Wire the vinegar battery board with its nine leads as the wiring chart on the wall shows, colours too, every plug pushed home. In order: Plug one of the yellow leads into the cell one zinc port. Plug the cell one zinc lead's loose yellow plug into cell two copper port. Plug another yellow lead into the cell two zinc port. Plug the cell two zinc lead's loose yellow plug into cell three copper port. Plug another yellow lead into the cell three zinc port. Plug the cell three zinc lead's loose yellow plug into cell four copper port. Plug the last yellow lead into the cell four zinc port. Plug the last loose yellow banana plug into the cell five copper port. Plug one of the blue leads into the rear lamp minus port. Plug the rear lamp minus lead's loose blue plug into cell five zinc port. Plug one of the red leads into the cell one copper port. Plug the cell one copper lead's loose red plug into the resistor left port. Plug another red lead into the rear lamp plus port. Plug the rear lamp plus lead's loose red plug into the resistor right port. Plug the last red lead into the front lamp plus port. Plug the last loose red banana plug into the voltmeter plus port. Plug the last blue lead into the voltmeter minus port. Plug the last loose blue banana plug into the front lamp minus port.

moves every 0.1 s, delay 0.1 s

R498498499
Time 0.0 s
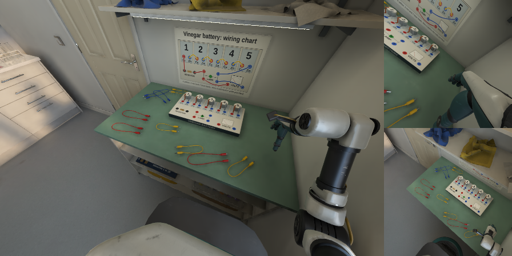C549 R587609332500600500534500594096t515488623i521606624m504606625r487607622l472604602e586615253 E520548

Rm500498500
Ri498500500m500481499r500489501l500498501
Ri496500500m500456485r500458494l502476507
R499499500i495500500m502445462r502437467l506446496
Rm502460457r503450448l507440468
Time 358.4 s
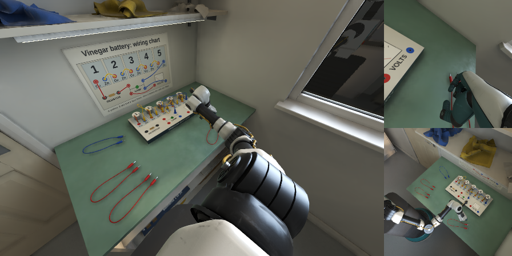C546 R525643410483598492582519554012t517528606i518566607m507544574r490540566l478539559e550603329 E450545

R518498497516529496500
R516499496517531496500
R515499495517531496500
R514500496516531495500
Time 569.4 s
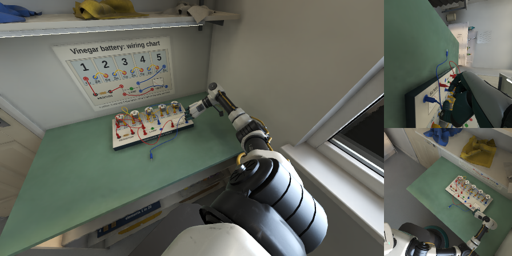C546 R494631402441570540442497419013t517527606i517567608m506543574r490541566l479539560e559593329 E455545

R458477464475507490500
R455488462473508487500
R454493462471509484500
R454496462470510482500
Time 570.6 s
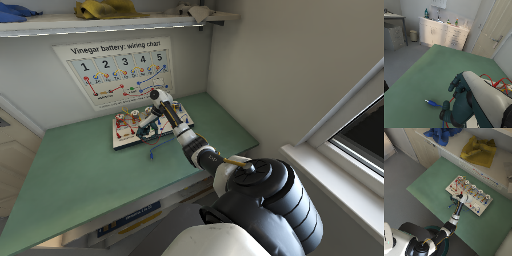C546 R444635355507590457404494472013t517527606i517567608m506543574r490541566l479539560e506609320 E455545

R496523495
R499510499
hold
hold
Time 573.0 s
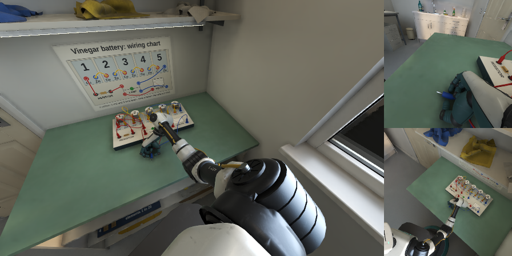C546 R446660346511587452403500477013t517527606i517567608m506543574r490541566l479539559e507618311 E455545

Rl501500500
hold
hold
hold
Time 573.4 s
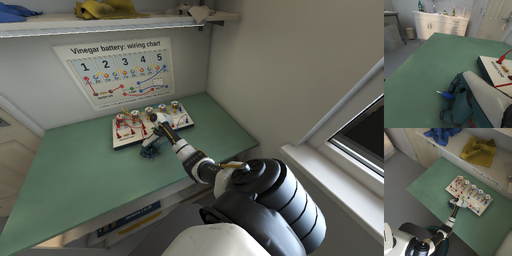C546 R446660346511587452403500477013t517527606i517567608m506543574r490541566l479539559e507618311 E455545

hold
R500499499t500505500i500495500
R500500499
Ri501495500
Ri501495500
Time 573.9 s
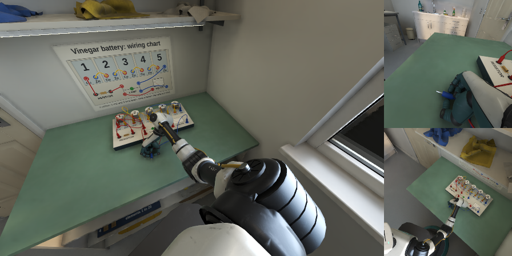C546 R446660346511587452403500477008t518530606i518563608m506543574r490541566l479539559e507618311 E455545

Rt500501500i501495500
Rt499502500i500495500
Rt499503500i500495500
Rt500501499i500498499
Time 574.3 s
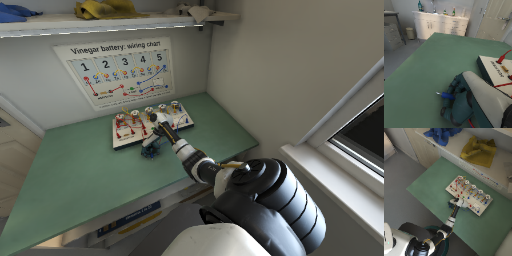C546 R446660346511587452403500477003t518532606i519558608m506543574r490541566l479539559e507618311 E455545

Rt500506497i501493496m500500498r500500498l500500498
R501499498t501512494i502488493m500500497r500500497
R501496497501501500500t502516492i503485491m500500497r500500497l500500497
R503490497502501499500t502513494i503487493m500500497r500500497
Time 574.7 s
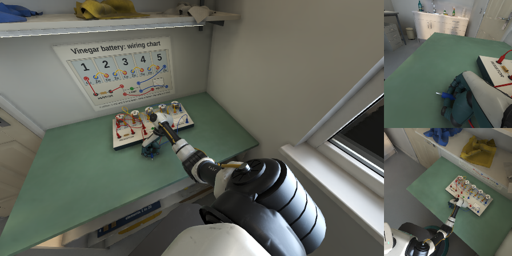C546 R446660346511587452403500477001t518534606i519556607m507543572r490541564l479539558e507618311 E455545

R504484497504501498500t501509496i502492496m500500497r500500497l501501498
R508475497511503496500t501508497m500500497r500500497l501501498
R512468496519505494500m500500497r500500497l501501498
R514463498525510493500t501510495i501490494m500500497l500500498
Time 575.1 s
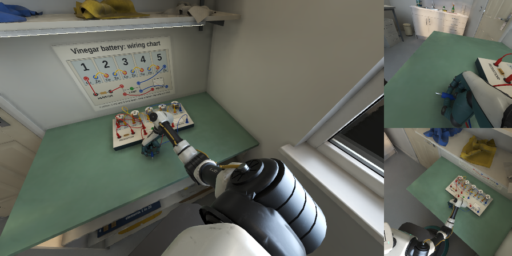C546 R448654346512591459402504480001t518534606i520556608m507543569r490540561l479540555e510621308 E455545

R514462502529515494500t501512494i501488494m500500497r500501497l500500498
R515459507530520496500t502514493i502487493m500500497l500500498
R516456510529524497500t502515492i503486491m500501498l500501498
R516455513526526498500t502517491i503485490m500501498r499501499
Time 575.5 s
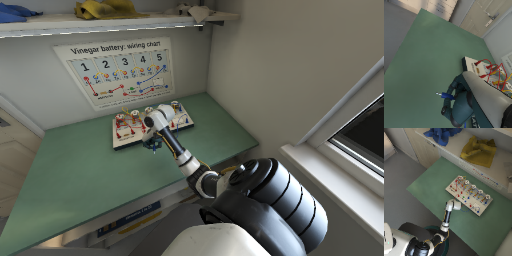C546 R454639348515599495401515505000t517534606i519556608m507543565r490541558l479540552e511627298 E455545

R515455516523527498500m500501499
R512458523521527497500m500501499r500501499l500501499
R508462530520527496500r500501499
R502471537521523492500
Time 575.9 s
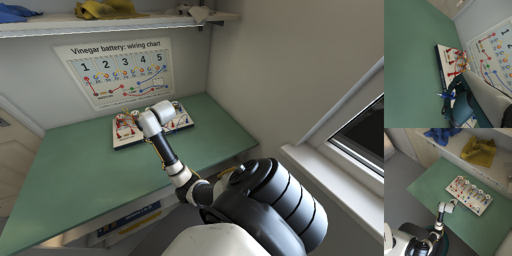C546 R461621357520596521412508547001t517534606i519556608m507545563r490542556l478541551e500627289 E455545

R495481542522519488500
R488496544521514486500
R482511543518509485500
R480525538514505486500
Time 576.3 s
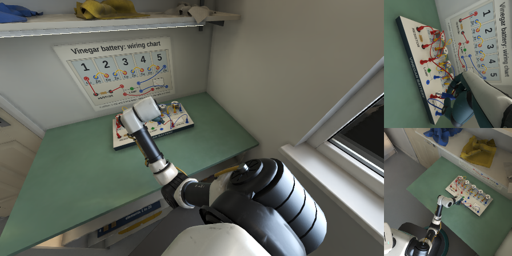C546 R461613374541583539430501571001t517534606i519556608m507545563r490543556l478542550e489622289 E455545

R482534532510503489500
R487539523507502493500
R491540515505501497500
R495535507
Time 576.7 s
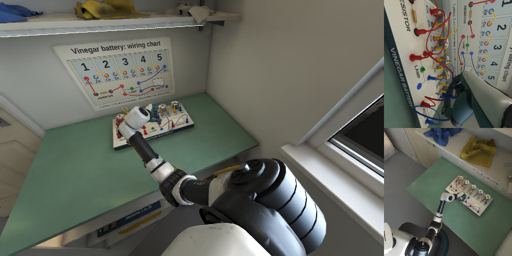C546 R455625388556569547435501576001t517535606i519556608m507545563r490543556l478542550e489620291 E455545

R498525503501500499500
R499517501t502514493i502487492
R499514500500500500500t501509495i501491495
R499510500t501508496i501492496
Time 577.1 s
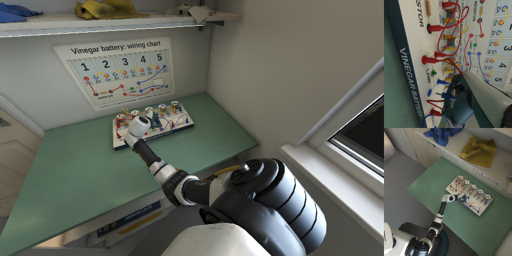C546 R453637391557567548436500577001t517534606i519556608m507545563r490543556l478542550e490621291 E455545

R500506499
R500502499
hold
hold
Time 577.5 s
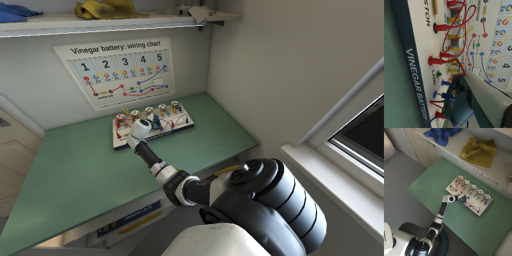C546 R453641391557567547436500577002t517534607i519556609m507545563r490543556l478542550e491622291 E455545

R503500500
R505501501
R505501502
R504500503
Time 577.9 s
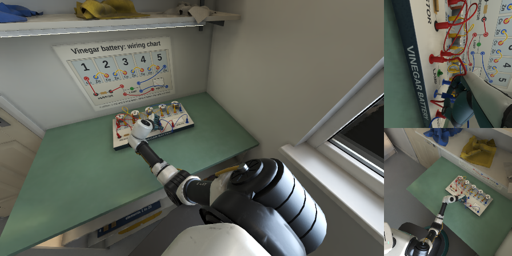C546 R454642392557567548436500577002t517534607i519556609m507545563r490543556l478542550e492622291 E455545

R503501504
R502501504
R501501503
R502501503
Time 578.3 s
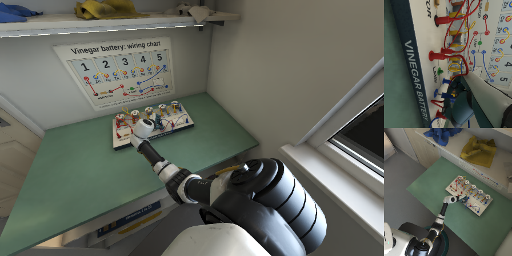C546 R456643394557567548436500577002t517534607i519556609m507545563r490543556l478542550e493622293 E455545

R502500503
R502500503
R502500503
R502501503
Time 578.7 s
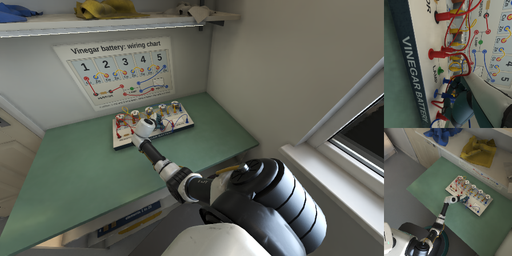C546 R456644396557567548436500577002t517534607i519556609m507545563r490543556l478542550e494622294 E455545

hold
hold
R499498496
R497498494
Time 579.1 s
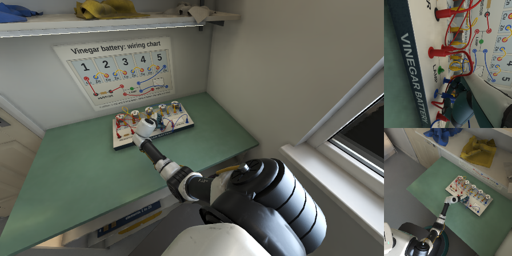C546 R457644397557567548436500577002t517534606i519556609m507545563r490543556l478542550e494622295 E455545

R497498493
R497498493
R497499493
R497500493
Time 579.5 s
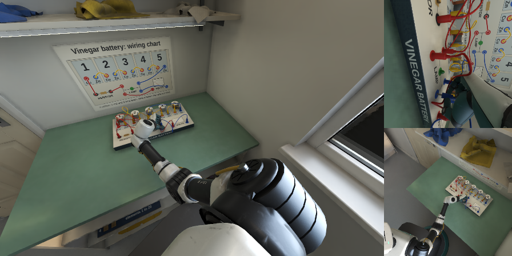C546 R455644394557567548436500577002t517534607i518556609m507545563r490543556l478542550e493622293 E455545

R498500495t502510495i502490494
Rt502511494i502489493
Rt502513493i503487492
Rt502514492i503486491
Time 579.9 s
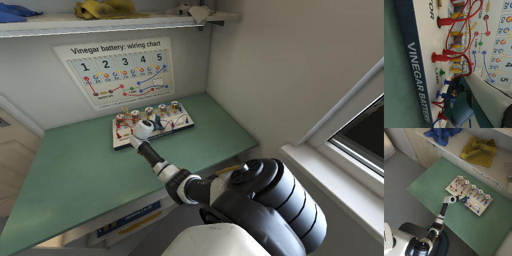C546 R455644393557567548436500577002t517534606i518556608m507545563r490543556l478542550e493622292 E455545

Rt503518489i504483488l500500501
R499501497t503524485i505478484
R499502497t504524484i506477483
R499503497t504524484
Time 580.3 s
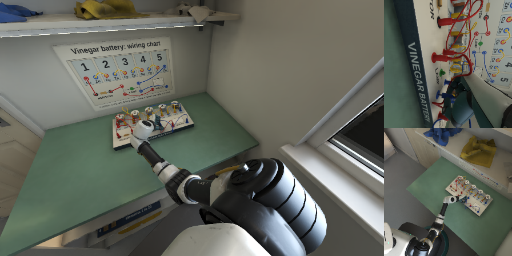C546 R455644393557567548436500577001t517535606i518556609m507545563r490543556l478542551e493622292 E455545

R499505498i506477482l501500500
R499506498
R499505498t504525483
R499506498
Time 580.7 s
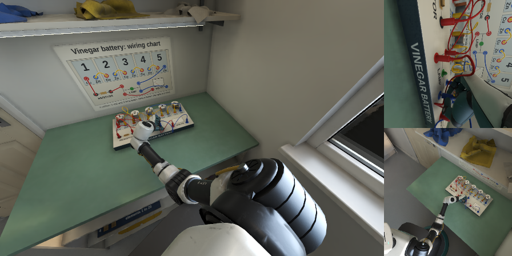C546 R454646394557567548436500577001t517535607i518556609m507545563r490543556l478542551e493622293 E455545

R499508498
R499510498
R499512498
R499513498
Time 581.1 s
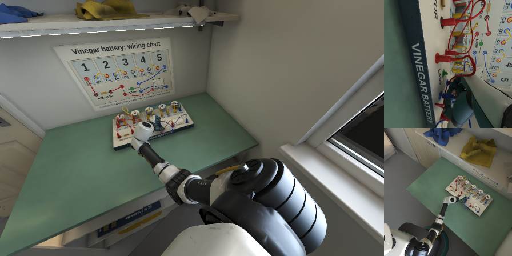C546 R454646394557566548436499577001t515535606i518556609m507545563r490543556l478542551e492622293 E455545

R499514498
R499514498
hold
hold
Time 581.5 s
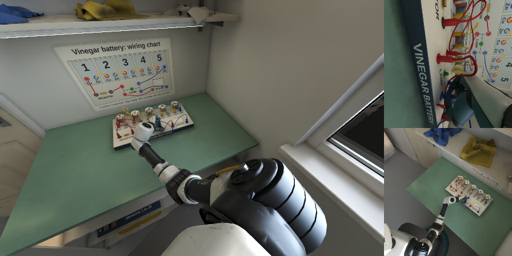C546 R454647394557567549436498577000t513535606i518556609m507545563r490543556l478542551e492622294 E455545

hold
hold
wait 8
R499505498t507522486i505478484m500500501
R499501498t506513492i503488491m500499504r500500503l501498502
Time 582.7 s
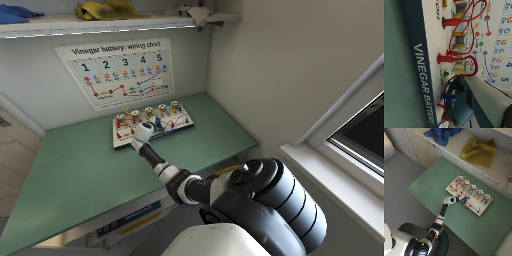C546 R454647394556567549436498577000t513535606i518556609m507545563r490543556l478542551e493623294 E455545

R499500498t504500500i500502498m500498508r500498508l501498506
R499498498t504494500i499508499m500499506r500498506l501498507
R499492498t503493501i499509500r500499504
R500484499t503494501i499507500m500500503r500500504l500499503
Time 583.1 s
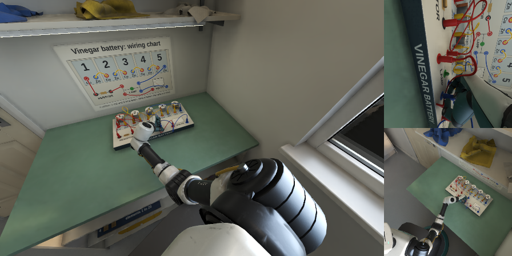C546 R454647393557567548436500577006t517532606i518561607m507543570r490541562l479540557e493623292 E455545

R501481499t501497500i500502500m500500505r500500504l500500502
R501484498t500500499l500500501
R501490498
Rt499501500
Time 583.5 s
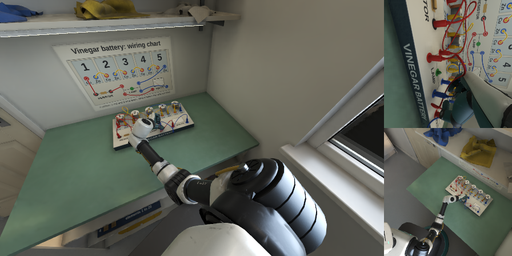C546 R455641393557567548436500577012t518528606i518565608m507543574r490541566l479539560e492622292 E455545

hold
R500498499
Rt500505500i500495500
hold
Ri500495500
Rt500502500i500495500
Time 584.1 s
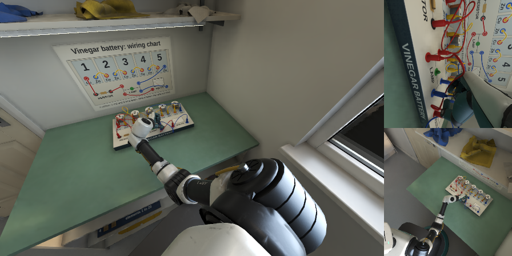C546 R455640393557567548436500577006t517532606i518562608m507544575r490541566l479539560e492622292 E455545

Ri501495500
Rt500502500i501495500
Rt500503500i501495500
Rt500503500i500495500
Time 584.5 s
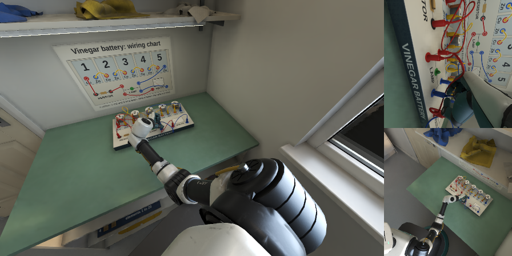C546 R455640393557567548436500577000t517534606i519556608m507544575r490541566l479539560e492622292 E455545

Rt500503500i500495499
Rt500498500i500495499
Rt501504497i501495497m500500499r500500499l500500499
Rm500500498r500500498l500500498
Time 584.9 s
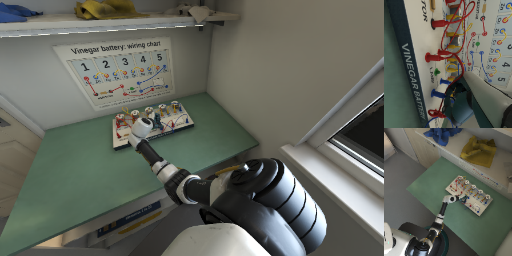C546 R455640393557567548436500577000t517536607i519552609m507544575r490541566l479539560e492622292 E455545

Rt501505498i501495497m500500497r500500497
Rt500506498i501494497m500500497l500500498
Rt501506497r500500498
R500501499t501507497i502493496m500500498
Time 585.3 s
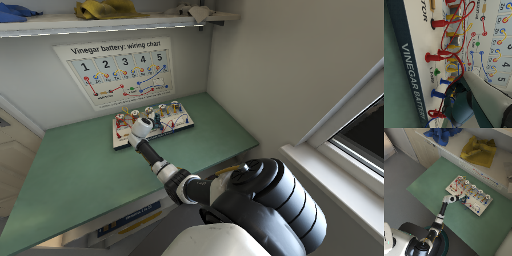C546 R455640393557567548436500577000t517536606i519552608m507544572r490541564l478539558e492622292 E455545

R500503499t501508496i502492495l501501499
R501504498
R501506498t502510495i499491494m500500499r500501499
R501506499t502506497i496495498
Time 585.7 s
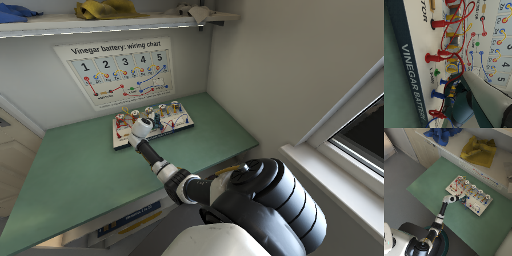C546 R454641393557567548436500577000t516536607i524551607m507544570r490541563l479540556e492622293 E455545

R501506499
hold
Rt502505499m499500501r500499501
Rl500499501
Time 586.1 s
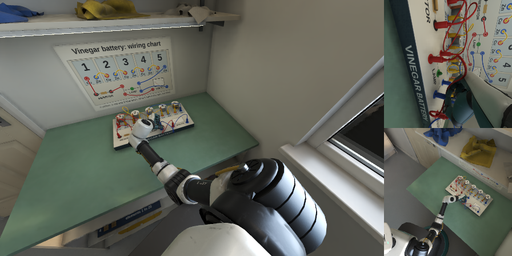C546 R454642393557567548436500577000t516537606i520549606m507544569r490541562l479540556e492622293 E455545

Rm500500502
hold
hold
hold
R503500500
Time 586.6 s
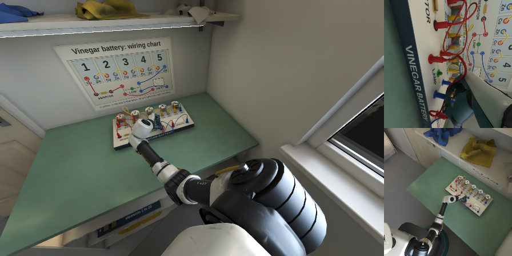C546 R454642393557567548436500577000t517537606i520549606m507543571r490540563l479539557e492622293 E455545

R503498500t501502499i500501500r500500501
R502498501t501496501i499509501m500500502r500500502l500500502
Rt501492502i498515502
Rt501492501i498515502m499500502r500500502
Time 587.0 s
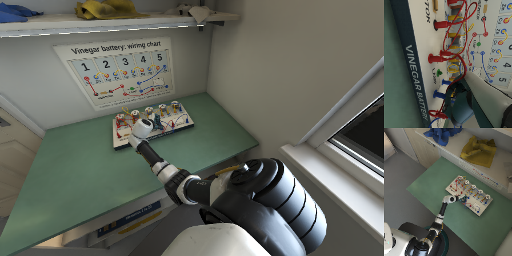C546 R455642393557567547436500577000t517537606i520551606m507543571r490540564l479539557e492622292 E455545

Rt500493500i498511501m499500502l500500501
R500497498t500498499i499503500
Rm500500501
R500496499
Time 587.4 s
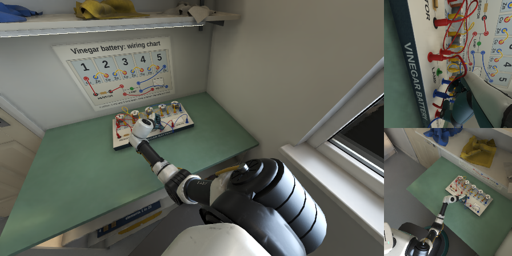C546 R455642393557567547436500577011t518528607i517566608m506543574r490540566l478539559e492622292 E455545

R501495500t500504499i501496499m500500499r500500499l501500499
R502494500t500501500i500499500m500501500r500500501l501500500
Rt500499500
R501497499m500500501r500500501l500500501
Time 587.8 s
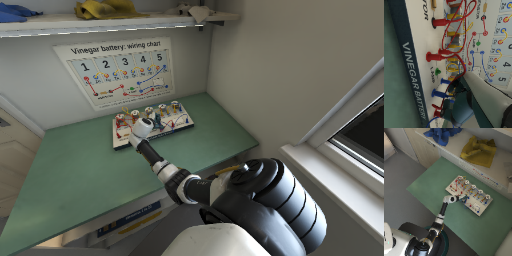C546 R455641393557567548436500577008t518531606i518564607m506543573r490540565l479539559e492622293 E455545

Rt500499500
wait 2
Rt500505500i501495500
R499497499
Ri501495500
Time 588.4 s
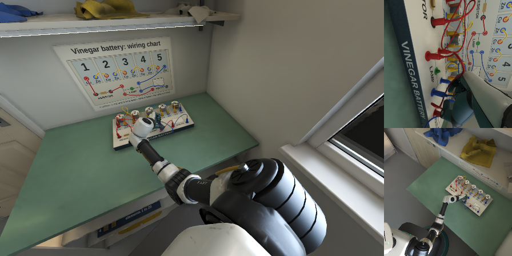C546 R455640393557567548436500577008t518530606i518564608m506543574r490540566l479539560e493622293 E455545

Ri500495500
Rt500501500i500495500
Rt500502500i500495500
Rt500503500i501495499
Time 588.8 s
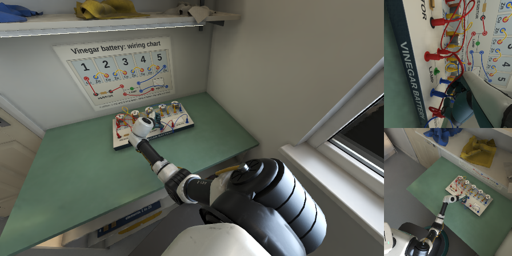C546 R455640393557567548436500577001t518535606i518557608m506543574r490540566l479539560e492622293 E455545

Rt500503500i501495499
Rt500503500i501495499
Rt500498500i501495499
Rt500503498i500495498r500500499
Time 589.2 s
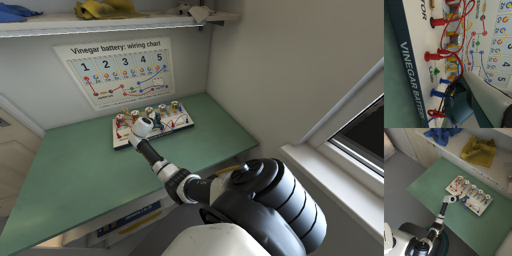C546 R455640393557567548436500577000t518537607i519553608m506543574r490540566l479539560e492622293 E455545

Rt500505497i500495497m500500498r500500498l500500499
Rl500500498
Rm500500498r500500498
Rt501506498i501495497m500500498l500500498
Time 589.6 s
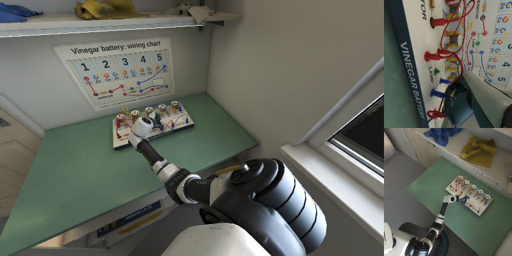C546 R455640393557567548436500577000t517536606i519551608m506543572r490540564l479539558e492622293 E455545

Rr500501498
R501500498t501507497i501494496m500500498
R500502498t501508497
R500503499t501508496i502493495r500500499l501501499
R500505499t501509496i502492495m500500499
R500506498
